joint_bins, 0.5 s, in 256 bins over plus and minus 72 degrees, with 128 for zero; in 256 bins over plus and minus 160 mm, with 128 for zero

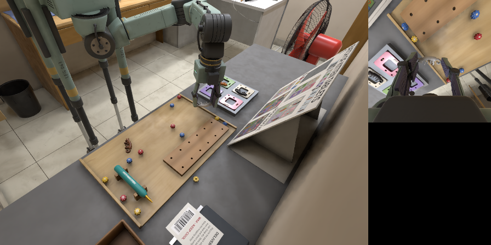R joints -72 102 77 106 -106 -99 -6, 671 133 69, 0 -1 -100, -53 -85 1, 55. Torso joints 569. Base. Camera 996 -302 520, -48 50 -72, 70 72 3

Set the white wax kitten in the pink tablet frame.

126 125 132 110 135 128 217 100 129 128 128 128
